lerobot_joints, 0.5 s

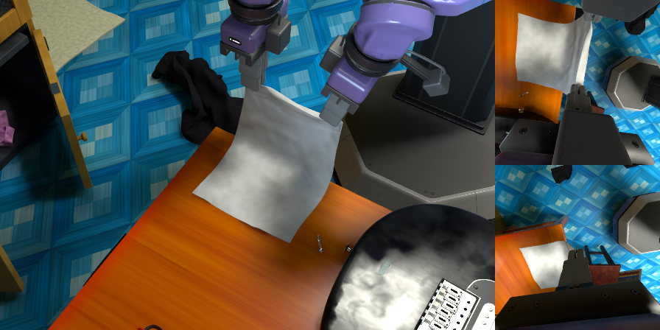R joints 86 40 95 85 50 112 99, 568 -192 821, 0 0 -100, -100 0 0, 2. L joints 115 -4 47 64 -15 -67 -29, 568 -65 824, 0 -24 -97, -100 0 0, 2. Torso joints 622. Camera 1127 122 1480, -52 -30 -80, -52 86 2
{"right_j1.pos": 85.8, "right_j2.pos": 39.7, "right_j3.pos": 94.6, "right_j4.pos": 85.1, "right_j5.pos": 50.3, "right_j6.pos": 111.7, "right_j7.pos": 98.9, "right_grip.pos": 2, "left_j1.pos": 114.6, "left_j2.pos": -4.0, "left_j3.pos": 46.6, "left_j4.pos": 63.5, "left_j5.pos": -15.0, "left_j6.pos": -66.8, "left_j7.pos": -29.2, "left_grip.pos": 2, "t1.pos": 621.7}

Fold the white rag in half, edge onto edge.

{"right_j1.pos": 84.6, "right_j2.pos": 24.3, "right_j3.pos": 95.0, "right_j4.pos": 56.6, "right_j5.pos": 49.6, "right_j6.pos": 104.6, "right_j7.pos": 88.8, "right_grip.pos": 0, "left_j1.pos": 103.8, "left_j2.pos": -9.7, "left_j3.pos": 44.3, "left_j4.pos": 41.5, "left_j5.pos": -18.4, "left_j6.pos": -65.2, "left_j7.pos": -38.4, "left_grip.pos": 0, "t1.pos": 619.3}
